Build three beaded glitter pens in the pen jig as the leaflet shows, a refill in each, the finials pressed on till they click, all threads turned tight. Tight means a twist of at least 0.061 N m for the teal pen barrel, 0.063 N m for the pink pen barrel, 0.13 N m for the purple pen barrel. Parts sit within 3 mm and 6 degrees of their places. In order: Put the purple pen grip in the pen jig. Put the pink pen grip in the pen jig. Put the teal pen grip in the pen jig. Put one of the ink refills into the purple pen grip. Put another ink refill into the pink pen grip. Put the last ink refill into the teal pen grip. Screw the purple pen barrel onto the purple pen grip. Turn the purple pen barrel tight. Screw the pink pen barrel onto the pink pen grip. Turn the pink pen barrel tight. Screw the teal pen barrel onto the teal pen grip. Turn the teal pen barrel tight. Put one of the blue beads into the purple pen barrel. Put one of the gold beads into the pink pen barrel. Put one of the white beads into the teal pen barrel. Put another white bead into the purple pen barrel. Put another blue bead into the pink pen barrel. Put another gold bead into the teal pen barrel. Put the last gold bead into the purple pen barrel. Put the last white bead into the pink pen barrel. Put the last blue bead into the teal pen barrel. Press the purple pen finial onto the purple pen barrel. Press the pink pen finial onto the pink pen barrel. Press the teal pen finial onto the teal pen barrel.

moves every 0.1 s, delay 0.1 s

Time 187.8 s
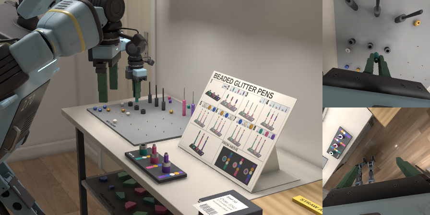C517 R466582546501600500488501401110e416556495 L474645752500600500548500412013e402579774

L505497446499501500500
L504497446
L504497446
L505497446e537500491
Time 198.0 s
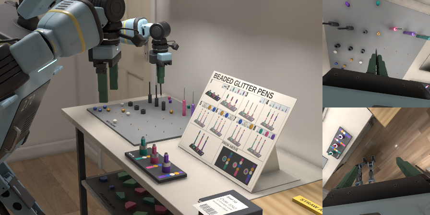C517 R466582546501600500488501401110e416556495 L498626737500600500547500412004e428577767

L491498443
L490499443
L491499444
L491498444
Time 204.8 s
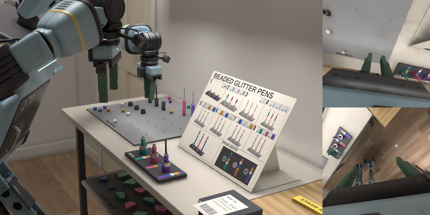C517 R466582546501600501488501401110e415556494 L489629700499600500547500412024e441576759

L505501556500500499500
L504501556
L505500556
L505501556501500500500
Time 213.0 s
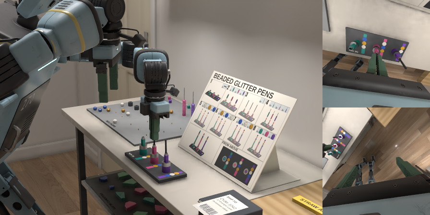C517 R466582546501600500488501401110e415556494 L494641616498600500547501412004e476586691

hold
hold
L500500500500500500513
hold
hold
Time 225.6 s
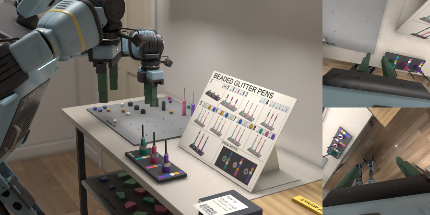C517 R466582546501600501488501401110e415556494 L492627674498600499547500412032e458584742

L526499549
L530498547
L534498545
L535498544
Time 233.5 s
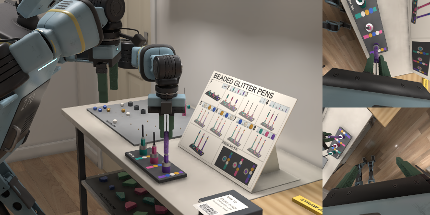C517 R466582546501600500488501401110e415556494 L504633599500600500600500495014e474582670

L500501500500543500500e500498499
L501502499500553500500
L501502499500554500500
L500501500500554500500e500498500
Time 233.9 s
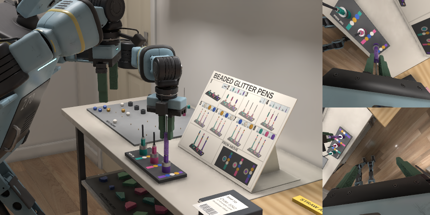C517 R466582546501600500488501401110e415556494 L504633599500600500579500438014e473581669

L500501500500555500500
L500501500500555499500
L500501499500555499500
L500501499500555500500e500498499
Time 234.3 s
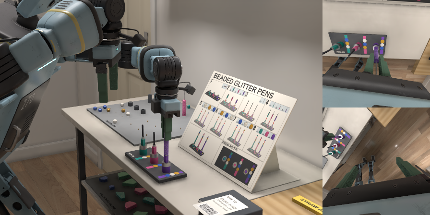C517 R466582546501600500488501401110e415556494 L503633599500600500510500400014e474581669

L500501500500555500500
L500501500500555500500
L500501500500555500500e500499499
L499501500500555500500
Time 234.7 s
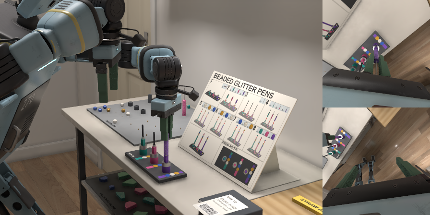C517 R466582546501600501488501401110e415556494 L503633598500600500435500424014e474580669

L499501500500554499500
L500501500500554500500e499499502
L500501500500555500500
L500501500500555500500
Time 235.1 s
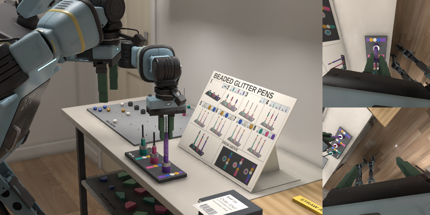C517 R466582546501600500488501401110e415556494 L503633599500600500400500494014e474580669

L500501500500555500500e500499501
L500501500500555500500
L500501501500555499500
L500501501500555499500e500499503
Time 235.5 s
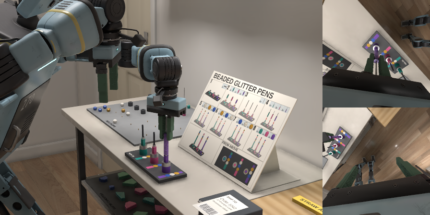C517 R466582546501600500488501401110e415556494 L503633599500600500427500568014e474580670

L500501501500555500500
L500501501500555500500
L500501500500554500500e500499500
L500501500500554500500
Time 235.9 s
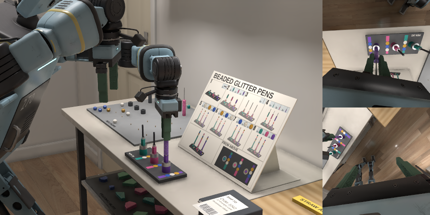C517 R466582546501600500488501401110e415556494 L503633599500600500499500600014e474580670

L501501500500555500500
L501501500500555500500
L501501500500551500500e500498500
L500501500500533499500
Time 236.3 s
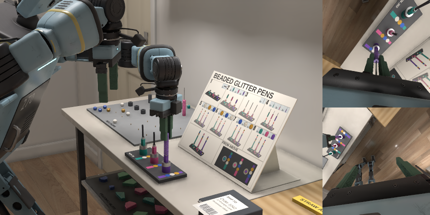C517 R466582546501600500488501401110e415556494 L503633599500600500571500570014e474580670

hold
L501501501500502500500
hold
hold
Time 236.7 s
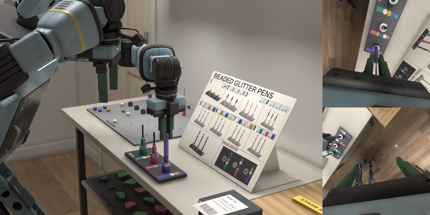C517 R466582546501600501488501401110e415556494 L503633599500600500584500554014e474579670

L500501500500499500511
hold
hold
hold
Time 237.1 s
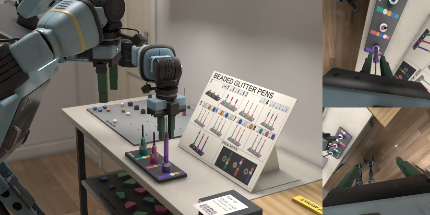C517 R466582546501600500488501401110e415556494 L503634599500600500584500555025e474579670

L500500500500496500500
L500500500500477500500
L500500500500457500500
L500500500500447500500e500499500
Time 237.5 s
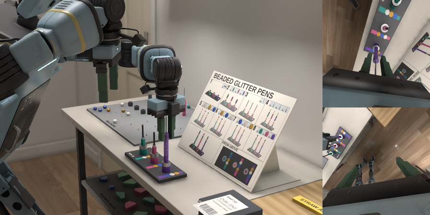C517 R466582546501600500488501401110e415556494 L503634599500600500569500572025e474580670

L500500500500445500500
L500500500500444500500
L500501500500444501500e500500499
L500500500500445501500
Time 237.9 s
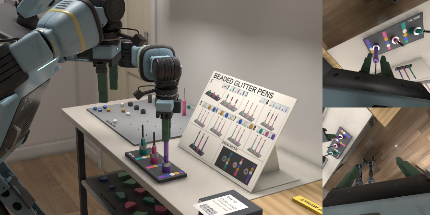C517 R466582546501600500488501401110e415556494 L503634599500600500495500600025e474580670

L500499500500445500500
L500500500500444500500
L500500500500444500500e500499500
L500500500500445501500
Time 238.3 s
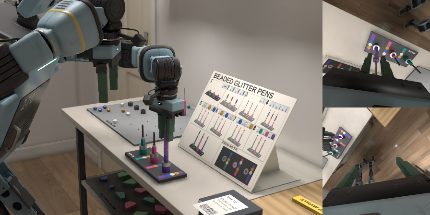C517 R466582546501600500488501401110e415556494 L503634599500600500424500564025e474580670

L500500500500445501500
L500500500500444501500e500500499
L500500500500444500500
L501500500501445500500
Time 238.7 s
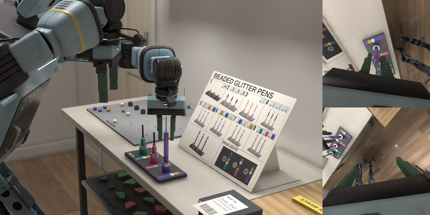C517 R466582546501600500488501401110e415556494 L503633599500600500401500488025e474580670

L500500500500445501500e500500500
L500500499500445500500
L500500500500444500500
L500500500500444500500
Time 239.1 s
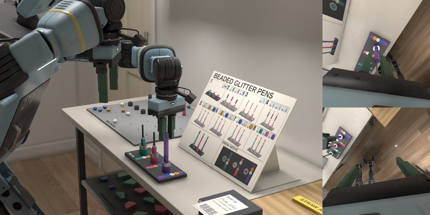C517 R466582546501600500488501401110e415556494 L504634599500600500440500420025e474581670

L500500500500444501500e500499500
L500500500500445501500
L500500500500445500500
L500500500500445500500
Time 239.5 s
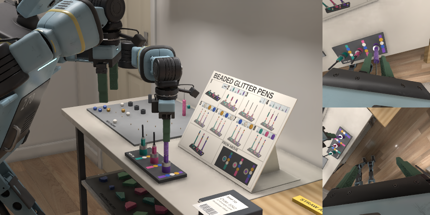C517 R466582546501600500488501401110e415556494 L504633599500600500518500402025e474581670

L500500500500445500500e500499500
L500500500500444500500
L500500500500444500500
L500501500500445501500e500501500
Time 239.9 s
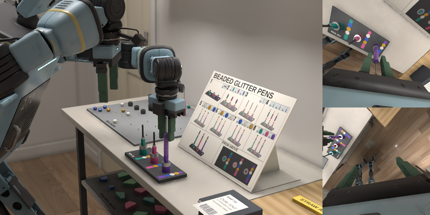C517 R466582546501600500488501401110e415556494 L503633599500600500584500446025e474582670

L500500500500449501500
L500500500500467500500
L500500500500487500500
hold
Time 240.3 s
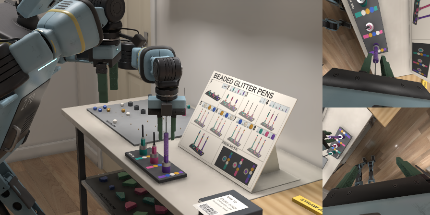C517 R466582546501600500488501401110e415556494 L503634599500600500600500502025e474582670

L500500500500500500485
hold
hold
hold
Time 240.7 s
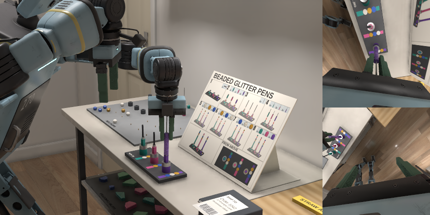C517 R466582546501600500488501401110e415556494 L503634599500600500600500503014e474582670

L500500500500504500500
L500500500500523500496
L500500500500543500500
L500500500500554500500e500497500
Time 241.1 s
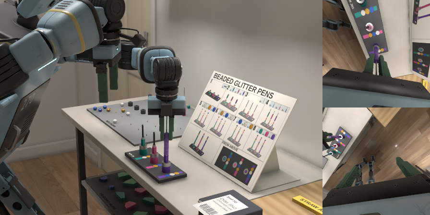C517 R466582546501600500488501401110e415556494 L504634599500600500598500480014e474582669

L500500500500556499500
L500500500500555499500
L500500500500555500500e500498499
L501500500500555500500
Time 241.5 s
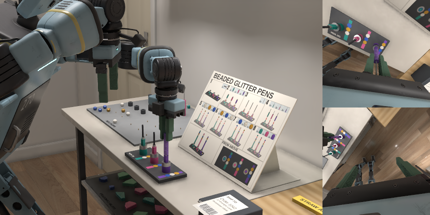C517 R466582546501600501488501401110e415556494 L503634599500600500553500415014e474581670

L501500501500555499500
L500500501500556499500e500498501
L500500500500556499500
L500500500500556500500
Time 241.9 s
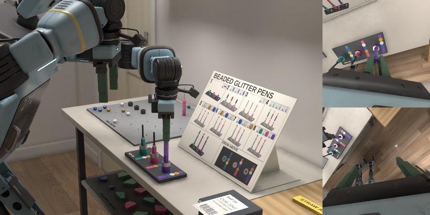C517 R466582546501600500488501401110e415556494 L503634599500600500474500403014e474581670

L500500500500555500500e500498499
L500500500500555499500
L500500500500556499500
L501500500500556499500
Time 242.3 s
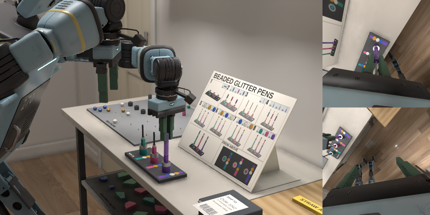C517 R466582546501600500488501401110e415556494 L503634599500600500412500452014e474581670

L501500500500555499500e500497500
L500500500500555499500
L500500500500556499500
L501500500500556499500
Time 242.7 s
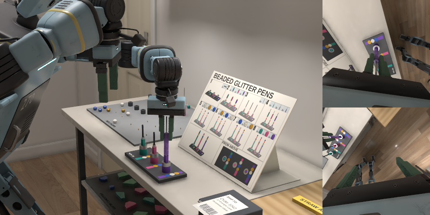C517 R466582546501600500488501401110e415556494 L503634599500600500405500531014e474580670

L501500500500555499500e500497500
L501500500500555499500
L501500500500556499500
L500500500500556499500
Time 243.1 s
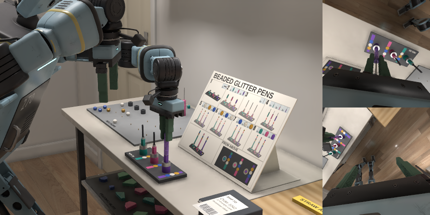C517 R466582546501600500488501401110e415556494 L503634599499600500458500591014e474580669

L500500500500555499500e500497501
L500500500500555499500
L501500500500555500500
L500500500500556500500
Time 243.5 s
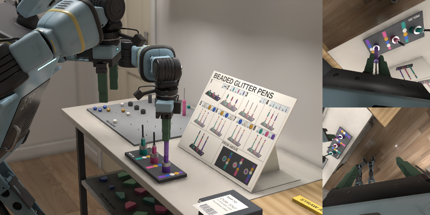C517 R466582546501600500488501401110e415556494 L503634599500600500537500593014e474580669

L500500501500552499500e501498501
L500500501500533499500
L501500501500512500500
hold
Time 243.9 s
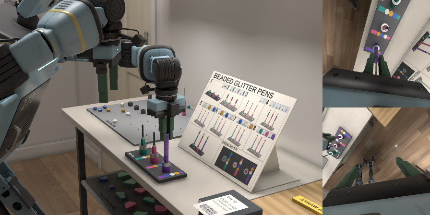C517 R466582546501600501488501401110e415556494 L503634599500600500583500556014e474580670

L500500500
L500500500501500500511
hold
hold
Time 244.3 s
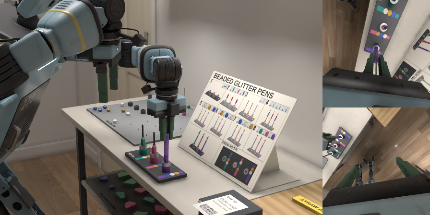C517 R466582546501600500488501401110e415556494 L504634599499600500583500555022e474580669

hold
L500500500500496500500
L500500500500477500500
L500500500500457500500
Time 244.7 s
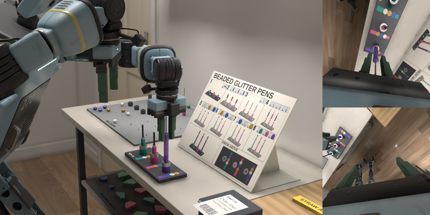C517 R466582546501600500488501401110e415556494 L504634599500600500580500560025e474580669

L500500500500447500500e500499501
L500500500500445500500
L500500500500445500500
L499501500500445500500e500500501
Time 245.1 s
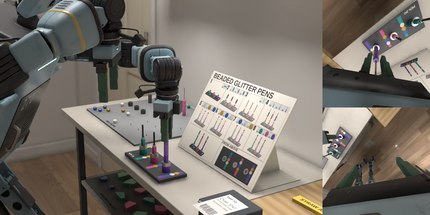C517 R466582546501600500488501401110e415556494 L504634599500600500515500599025e474580670

L500500500500444500500
L500499500500444500500
L500500500500445501500e500500499
L500500500500445501500
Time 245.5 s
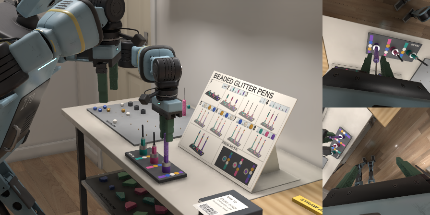C517 R466582546501600500488501401110e415556494 L503634599500600500439500579025e474580670

L500500500500445500500
L500500500500444500500e501500498
L500500500500444500500
L500500500500445501500
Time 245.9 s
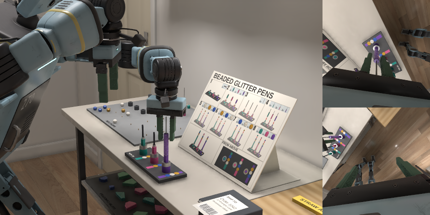C517 R466582546501600500488501401110e415556494 L504634599500600500400500509025e474580670

L500500500500445501500e500499499
L500500500500444500500
L500500500500444500500
L500500500500445501500
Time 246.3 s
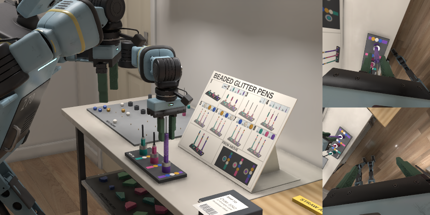C517 R466582546501600500488501401110e415556494 L503634599500600500425500434025e474581670

L500500500500445501500e500499499
L500500499500445500500
L500500500500445500500
L500500500500444501500
